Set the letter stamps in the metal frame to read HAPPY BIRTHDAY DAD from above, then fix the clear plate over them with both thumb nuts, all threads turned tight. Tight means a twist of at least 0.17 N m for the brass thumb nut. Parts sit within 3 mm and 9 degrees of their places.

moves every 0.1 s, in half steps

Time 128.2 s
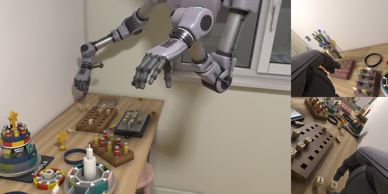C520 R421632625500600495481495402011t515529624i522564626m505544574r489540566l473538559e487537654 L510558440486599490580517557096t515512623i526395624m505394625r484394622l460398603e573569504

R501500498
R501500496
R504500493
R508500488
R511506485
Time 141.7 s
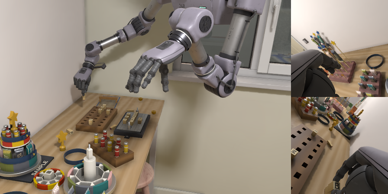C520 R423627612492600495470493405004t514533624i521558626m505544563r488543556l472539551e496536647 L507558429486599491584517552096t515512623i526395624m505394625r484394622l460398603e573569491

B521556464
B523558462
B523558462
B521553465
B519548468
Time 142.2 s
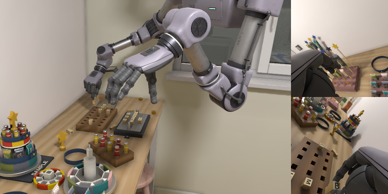C520 R439627598491600496457493410004t514533624i521558626m505545562r488543556l472540551e517536623 L496558405485599493590517540096t515512623i526395624m505394625r484394622l460398603e571569458

B515541473
B511531479
B507519487
hold
hold
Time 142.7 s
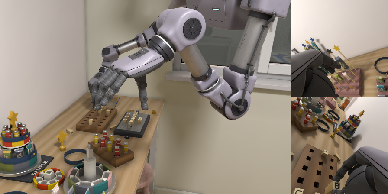C520 R444627592491600497452493413004t514533624i521558626m505545562r488543556l472540551e525536611 L491558397484599494592517535096t515512623i526395624m505394625r484394622l460398603e568569442

hold
hold
hold
hold
R508500494
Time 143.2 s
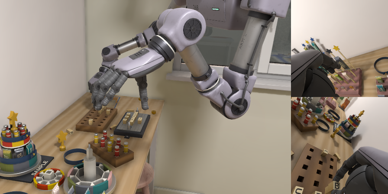C520 R444627593491600497452493412004t514533624i521558626m505545562r488543556l472540551e525536611 L491558397484599494592517535096t515512623i526395624m505394625r484394622l460398603e568569443

R519500487500502500500
R545502470500506500500
R568502453500512500500
R582502443500522500500
R580500441500528500500
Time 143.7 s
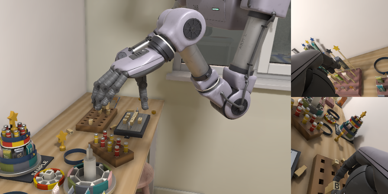C520 R460628582491600499441493419004t514533624i521558626m505545562r488543556l472540551e538531617 L491558397484599494592517535096t515512623i526395624m505394625r484394622l460398603e568569443

R574500445500530500500
R566500451498534500500
R562500454500538500500t505514496l500501500
R560500456500544502500
R556500458500550502500
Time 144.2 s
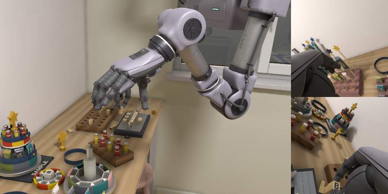C520 R478627569491600501417493445004t516533624i521559626m505545562r488543556l472540551e565539607 L491558397484599494592517535096t515512623i526395624m505394625r484394622l460398603e568569443

R554500460502558500500
R550500462502566500500
R541500468500572502500
R529500477500578502500
R515506487502580500500t502514495
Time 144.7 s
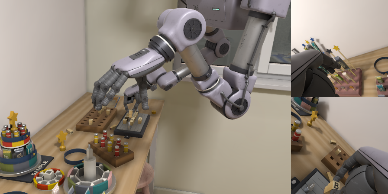C520 R490628560494600507401493509004t516533624i521559626m505545562r488543556l472540551e589549578 L492558397484599494592517535096t515512623i526395624m505394625r484394622l460398603e568569443

R504514494502580500500
R500530498502564500500
R498546500500542500500
R498544502500522500500
R500532502
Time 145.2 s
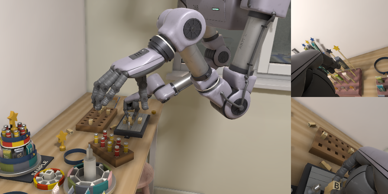C520 R490637560497600509413493550004t515533624i521559626m505545562r488543556l472540551e586557561 L491558397484599494592517535096t515512623i526395624m505394625r484394622l460398603e568569443

R500516500
R500506502500500500500
hold
hold
hold
R498502500500498500500
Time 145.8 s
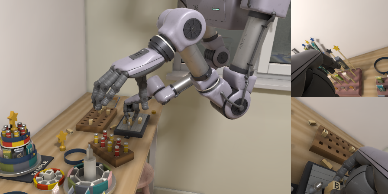C520 R490638560497600509413493550004t515533624i521559626m505545562r488543556l472540551e585557561 L491558397484599494592517535096t515512623i526395624m505394625r484394622l460398603e568569443

R498506502500494498500
R500510502500494498500
R500510502
R500512502500498500500
R500512502
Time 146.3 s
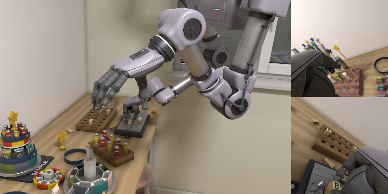C520 R490641560498600509412494546004t515533624i521559626m505545562r488543556l472540551e584558562 L491558397484599494592517535096t515512623i526395624m505394625r484394622l460398603e568569443

R500512500
R500510500
R500510500
R500512500
hold
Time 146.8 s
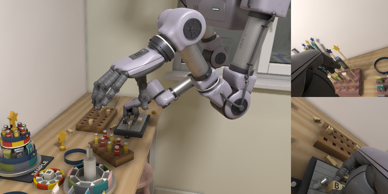C520 R490644560498600509412494546004t515533624i521559626m505545562r488543556l472540551e582558562 L491558397484599494592517535096t515512623i526395624m505394625r484394622l460398603e568569443

R500502500
hold
hold
R500502500t501510497i499490496
Rt501503499i500497499
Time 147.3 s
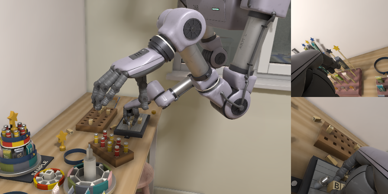C520 R490644560498600509412494546005t515533624i521559626m505545562r488543556l472540551e582559562 L491558397484599494592517535096t515512623i526395624m505394625r484394622l460398603e568569443

Rt500499500i500501500
R500498502
R500494502t500499500i500501500
R500484500i500501500
R498464500t500497500i500503500
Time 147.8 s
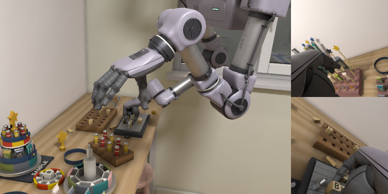C520 R490642560498600509412494546008t515531624i522561626m505545562r488543556l472540551e583558562 L491558397484599494592517535096t515512623i526395624m505394625r484394622l460398603e568569443

R496446500498504500500
R480442501498518500500t500498500m500500502r500499501l500499501
R458448502498532502500i500502500m500499506r500499505l500499504
R428468503496548504500t500501500m500498507r500497507l500499504
R410494506494562504500m500499508r500498507l500499505
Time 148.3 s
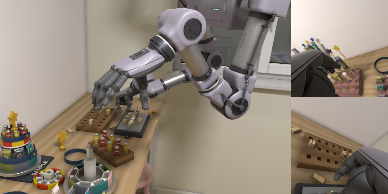C520 R479630561498600506429495570011t515529624i522564626m505543569r489541562l473539555e578561559 L492558397484599494592517535096t515512623i526395624m505394625r484394622l460398603e568569443

R418522505496564504500m500500506r500499505l500499504
R440544504498560504500r500500503l500499504
R466558503498550504500m500500502l500499503
R486560501498534504500m500500501r500500501
R500544500500516502500
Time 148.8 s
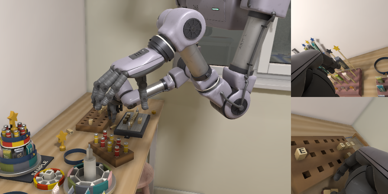C520 R467643562497600504466495594010t515529624i522565626m505543574r489540566l473538560e554569552 L491558397484599494592517535096t515512623i526395624m505394625r484394622l460398603e568569443

R500526500
R498510500500500500500
hold
hold
Ri500498500
R500504502t500502500i500496499
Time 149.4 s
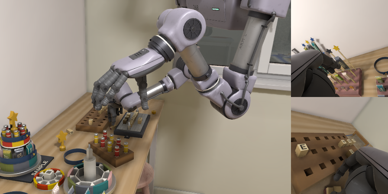C520 R467645562497600504466495594010t515529624i522564626m505543574r489540566l473538560e553569551 L491558397484599494592517535096t515512623i526395624m505394625r484394622l460398603e568569443

R500508502500502500500t500500501i500498500
R500510502t500501500i500497499
R500512502t500506498i499493498m500500499r500500499l500500499
R500512502t500501500i500501500m500500501r500500501l500499500
R500512500l500499500
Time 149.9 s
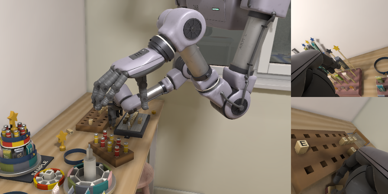C520 R467648562497600504467495594004t515533624i522559625m505543574r489540566l473537559e551569551 L491558397484599494592517535096t515512623i526395624m505394625r484394622l460398603e568569443

R500512498i500504501m500500501r500500501l500500501
R500512500
R500510500
R498510500
R500512500
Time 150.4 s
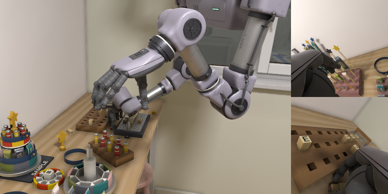C520 R467651562497600504467495594007t515531625i522562625m505543575r489540567l473538560e550569550 L491558397484599494592517535096t515512623i526395624m505394625r484394622l460398603e568569443

R500510500l500500499
hold
R500502500
hold
hold
R500500500t500502500
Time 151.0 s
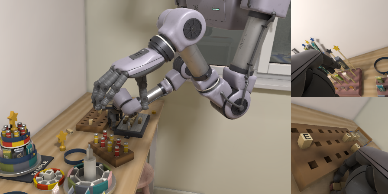C520 R467652562497600504467495594007t515531625i522562625m505543575r489540567l473537559e549570550 L491558397484599494592517535096t515512623i526395624m505394625r484394622l460398603e568569443

R500502500t500506500i499496500
hold
Rt500505500i499496500
Rt501503499i500498499
Rt501509497i499492497m500500498r500500498l500500499
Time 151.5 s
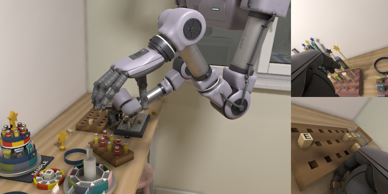C520 R467652562497600504467495594002t515535625i522560626m505543575r489540567l473538559e549570550 L491558397484599494592517535096t515512623i526395624m505394625r484394622l460398603e568569443

R500498500t502515494i499486494m500500497r500500497l500500497
R498494500t502517494i499484494m500500497
R498486500i498483493m500500497r500500497
R500476502m500500497r500500497l500500498
R502446502m500500497l500500498
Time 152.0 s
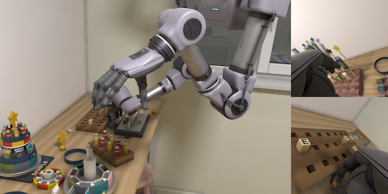C520 R467648563497600504467495594000t513537624i521558625m505544570r489540562l473538556e550569550 L491558397484599494592517535096t515512623i526395624m505394625r484394622l460398603e568569443

R500416500m500500497r500500497l500500498
R500400498500496500500m500500497l500501498
R504406494500492500500
R517434487500476498500m500500497r500501497l500501498
R527466475500458498500
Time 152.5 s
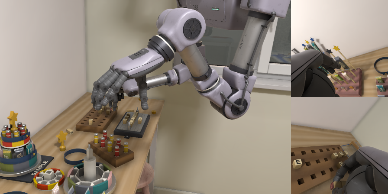C520 R469626560497600503455496589000t513537624i521558625m505544565r488541558l473539553e560568553 L491558397484599494592517535096t515512623i526395624m505394625r484394622l460398603e568569443

R535488467500444500500
R539498464500434500500t505516494m500501498r500501499l500501499
R542500462500430500500
R544500462500430502500
R542502462498432502500r500501499l500501499
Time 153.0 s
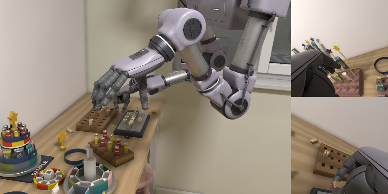C520 R480625550495600502412495547000t514537624i521558625m505545563r488542557l472540552e580561554 L491558397484599494592517535096t515512623i526395624m505394625r484394622l460398603e568569443

R542502462498430500500
R542500460498430500500
R542500460498430500500
R542502460498430500500
R542502460498430500500
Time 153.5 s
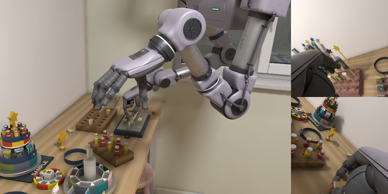C520 R491625539496600499402495483000t514537624i521558625m505545563r488543556l472540551e592553557 L491558397484599494592517535096t515512623i526395624m505394625r484394622l460398603e568569443

R542500460498430500500
R542502458498428500500
R540510460498432498500
R535524463498440498500
R527554471498454498500
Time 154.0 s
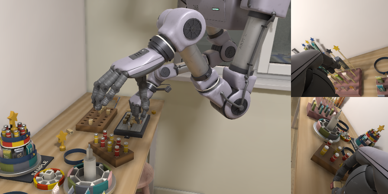C520 R502629529497600497428496430000t514537624i521558625m505545563r488543556l472540551e593551563 L491558397484599494592517535096t515512623i526395624m505394625r484394622l460398603e568569443

R517584483498472498500
R508598492498486498500
R504594498
R502566502
R500536502
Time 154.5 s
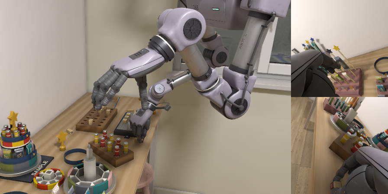C520 R504650527499600496435496424000t514537624i521558625m505545563r488543556l472540551e584557563 L491558397484599494592517535096t515512623i526395624m505394625r484394622l460398603e568569443

R500514500
hold
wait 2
R500500500
R500504500
R500508500
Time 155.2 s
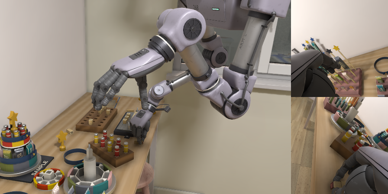C520 R504652527499600496435496424000t514537624i521558625m505545563r488543556l472540551e583558562 L491558397484599494592517535096t515512623i526395624m505394625r484394622l460398603e568569443

R500508500
R498506500
R498506500
R500500500
hold
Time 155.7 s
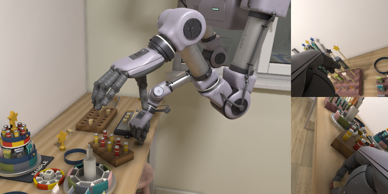C520 R503653527499600496435496424000t514537624i521558625m505545563r488543556l472540551e582558562 L491558397484599494592517535096t515512623i526395624m505394625r484394622l460398603e568569443

hold
hold
hold
hold
R500500502t503511497i499488496
Rt501503499i500497499
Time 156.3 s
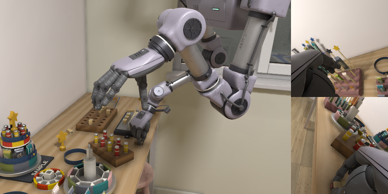C520 R503653527499600496435496424000t514536624i521558625m505545563r488543556l472540551e582558562 L491558397484599494592517535096t515512623i526395624m505394625r484394622l460398603e568569443

Rt500499500i500501500
hold
Ri500501500
Rt500499500
Rt500497500i500503500
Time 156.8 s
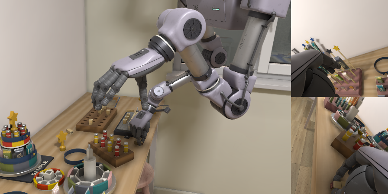C520 R503653528499600496435496424003t514535624i522561625m505545563r488543556l472540551e582558562 L491558397484599494592517535096t515512623i526395624m505394625r484394622l460398603e568569443

Rt501491500i501507500m500499504r500499503l500499503
Rt501489500m500499507r500498506l501498505
Rt501490500i500504500m500498507r500497507l501498506
Rt501493500m500500506r500498506l500499505
Rm500500504r500499505l500499504
